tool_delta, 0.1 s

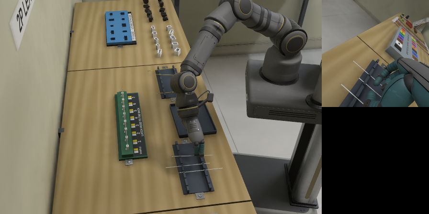R 112 801 774, 12 99 2, 13 1 -99, 6, tips 15 26 91, 15 53 92, 6 37 62. Base. Camera 1647, 0 63 78, 100 0 0

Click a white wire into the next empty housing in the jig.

R497494519500502504501t500500500i500500500m500500500 B500500500
